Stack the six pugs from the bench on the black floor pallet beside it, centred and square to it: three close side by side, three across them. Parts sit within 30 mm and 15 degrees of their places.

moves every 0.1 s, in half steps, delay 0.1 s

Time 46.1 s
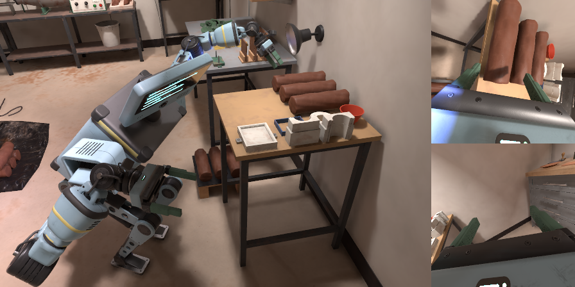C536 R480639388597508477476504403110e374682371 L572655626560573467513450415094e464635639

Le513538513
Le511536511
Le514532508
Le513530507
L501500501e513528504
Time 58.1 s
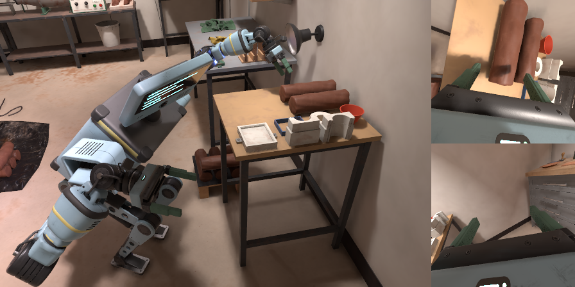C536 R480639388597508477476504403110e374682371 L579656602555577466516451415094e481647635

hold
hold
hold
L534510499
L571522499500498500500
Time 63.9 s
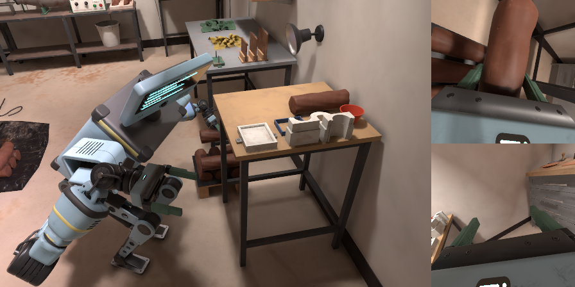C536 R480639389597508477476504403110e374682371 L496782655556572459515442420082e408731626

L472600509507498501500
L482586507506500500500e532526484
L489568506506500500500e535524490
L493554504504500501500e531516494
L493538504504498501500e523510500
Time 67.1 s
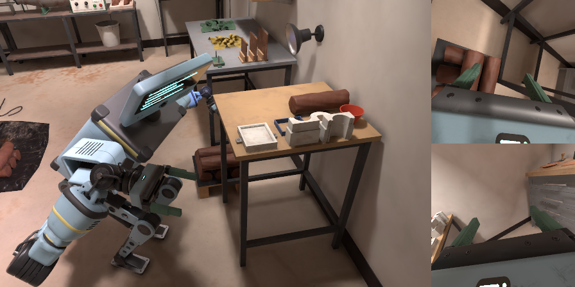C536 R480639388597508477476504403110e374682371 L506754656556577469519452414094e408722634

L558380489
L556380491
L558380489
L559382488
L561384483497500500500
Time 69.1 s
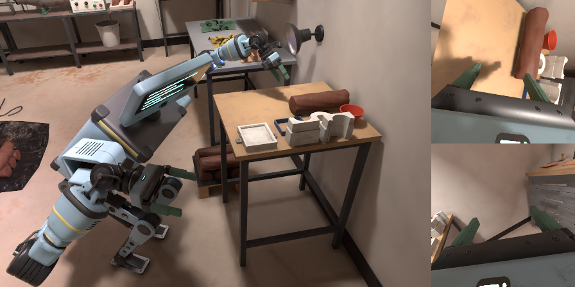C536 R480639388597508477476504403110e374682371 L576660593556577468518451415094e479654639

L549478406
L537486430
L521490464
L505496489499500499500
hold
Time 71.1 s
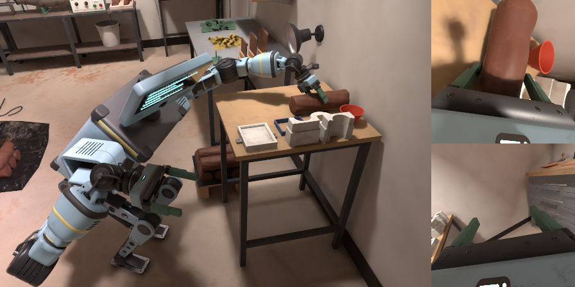C536 R480639388597508477476504403110e374682371 L612676566558576469520450415094e507651603

hold
hold
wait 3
L499492499497500500500
L499484499
L496468501496500499500
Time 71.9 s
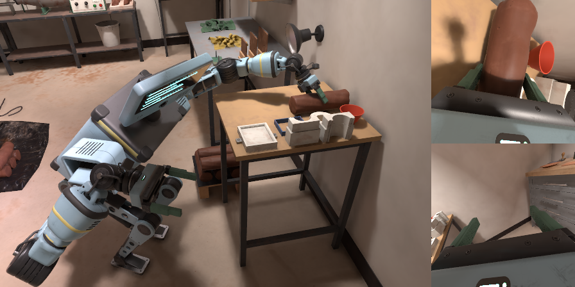C536 R480639388597508477476504403110e374682371 L612677567557576469520450415082e507651603

L492448509491500497500
L481426520490498496500
L465410530487500493500
L444404552489500495500
L432416570490500496500
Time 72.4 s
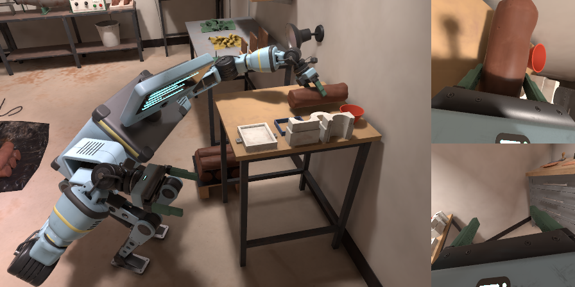C536 R480639388597508477476504403110e374681371 L609668570558574465520446418082e505648607

L419432586491500494500e439508594
L411450595491502494500e432526599
L408462600493502496500e428530592
L407468602e425530580
L405480598496502499500
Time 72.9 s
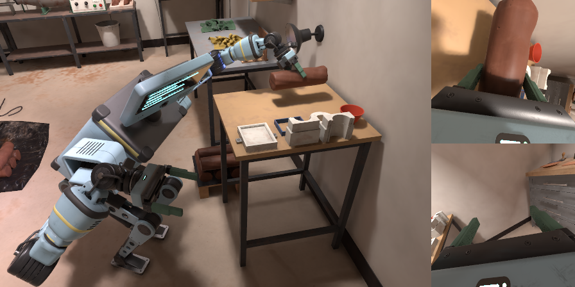C536 R480639389597508477476504403110e374682371 L589658593558571461519441421082e488651630

L407490599
L408498600
L408504600
L411516595496502499500
L415528590497502500500
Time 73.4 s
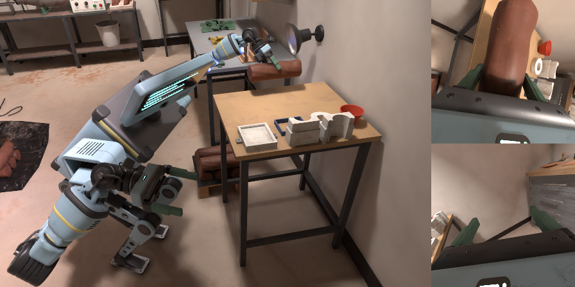C536 R480639389597508477476504403110e374682371 L566661620558571460519441422082e469664646

L419546586
L425558578e434568519
L433576560499502501500
L441590546
L448604528
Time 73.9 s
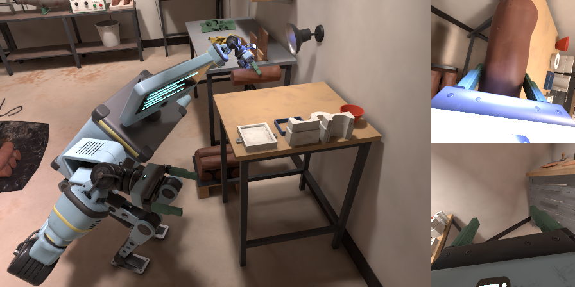C536 R480639389597508477476504403110e374682371 L546679642556572459519440422082e452683652

L454608516496500501500
L455608504493502502500
L455606498493502502500e438554487
L450608494493502502500e436552483
L446606492493502502500e437550478
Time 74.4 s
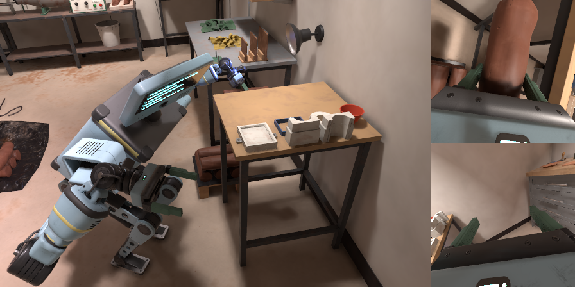C536 R480639389597508477476504403110e374682371 L535713646555571456519439423082e435700650

L443604495493502499500
L441602498494502500500
L436602505
L434600514499500501500
L428594528503500500500
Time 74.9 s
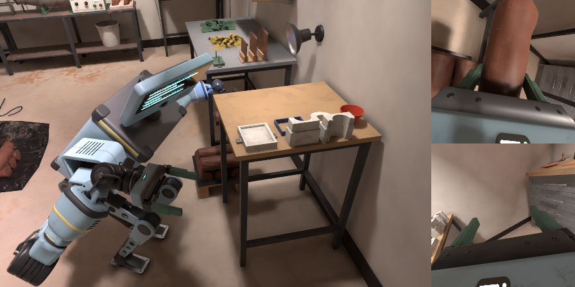C536 R480639389597508477476504403110e374682371 L520745645553570453517436425082e419714643

L424586544508500500500
L423576565517498500500
L423570579521498501500
L428566586524498501500
L433568589523498500500
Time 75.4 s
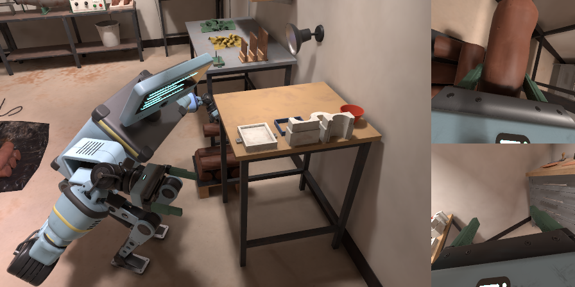C536 R480639389597508477476504403110e374682371 L501772658553576462517446418082e408720636

L443580582523498500500
L456588571520496500500e530530490
L467588551514498500500e544536489
L479580536510498498500e552530492
L488566521506498500500e552522498
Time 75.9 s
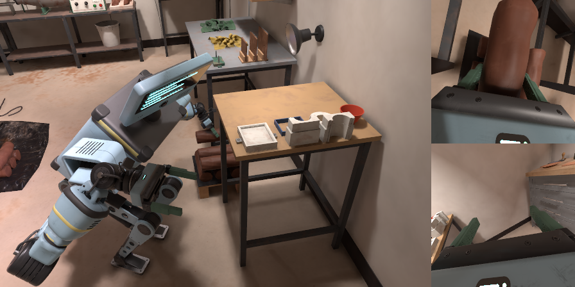C536 R480639389597508477476504403110e374682371 L488799677554581477518463409082e414726632

L495552511503498500500e554516502
L497536506e547510504
L499520504e538504506
L499506504e526502508
L499498504e514500508
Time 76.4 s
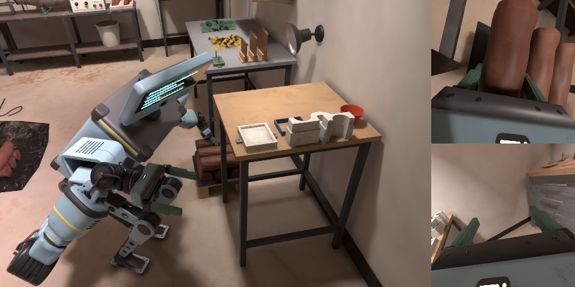C536 R480639389597508477476504403110e374682371 L486816680554582480519465408082e428731631

L497494503e503502506
Le499504501
Le494504500
Le494500503
Le494500503
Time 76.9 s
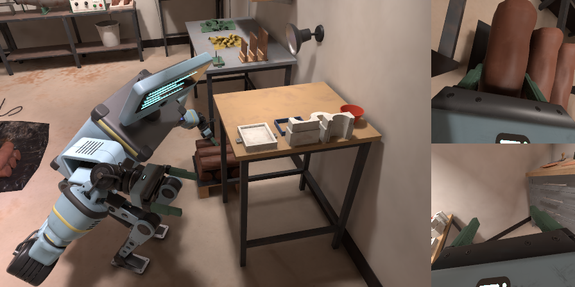C536 R480639389597508477476504403110e374682371 L486817680553582479519464408082e431730631

Le494500503
Le493500504
L496492501e489502506
L499500501504502499510e486500503
L499500501504502499507
hold
L490498496506500503500
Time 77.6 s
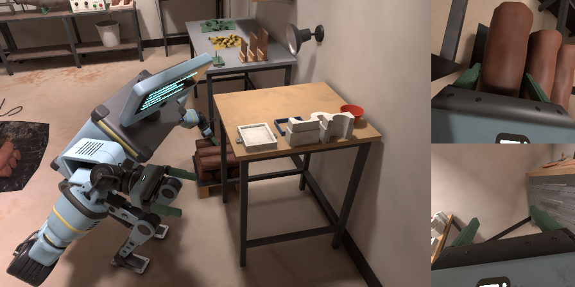C536 R480639388597508477476504403110e374682371 L487816681554582481518467408091e430730632

L483488495516500504500
L474474495523500505500
L470460493528500505500
L469440489528500502500
L466420484525498497520
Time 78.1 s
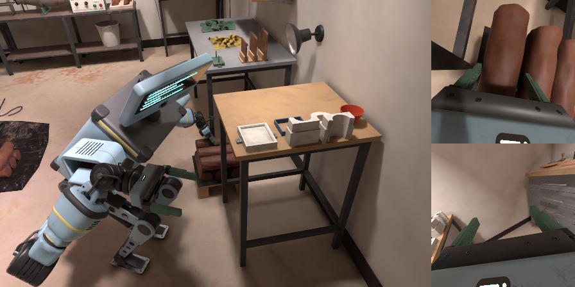C536 R480639388597508477476504403110e374682371 L483811681551586494519482403090e413729629

L463408481520498494500
L467408479514500494500e415462476
L467410476508500494500
L464410477506500494500
L461412474504500496500
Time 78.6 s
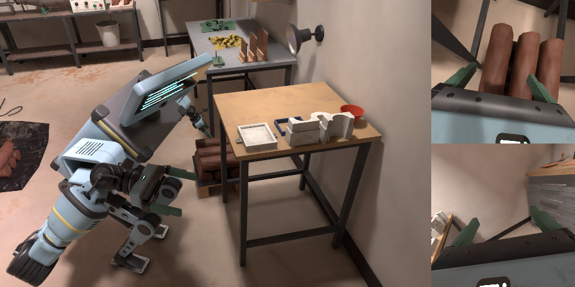C536 R480639388597508477476504403110e374682371 L475787676555583509520498402110e388719624

L463416472
L468430475
L476446482500500500500
L487470490
L494490497
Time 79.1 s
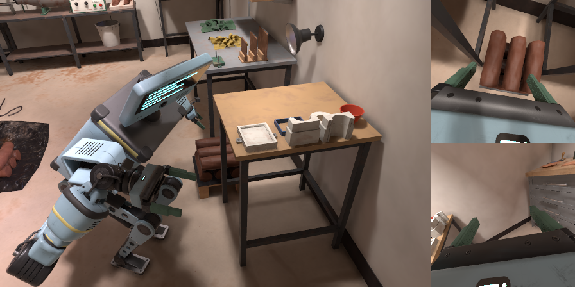C536 R480639388597508477476504403110e374682371 L467767670556582512520500402110e374708619

hold
hold
hold
hold
hold
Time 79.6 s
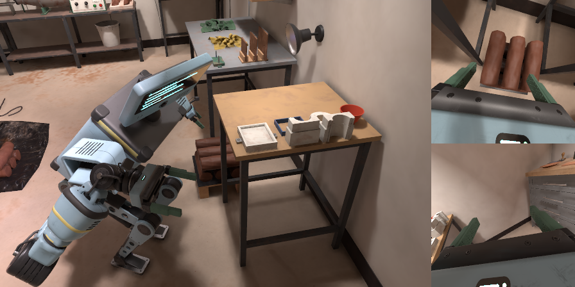C536 R480639388597508477476504403110e374682371 L466766670556582512520500402110e373707619

hold
hold
hold
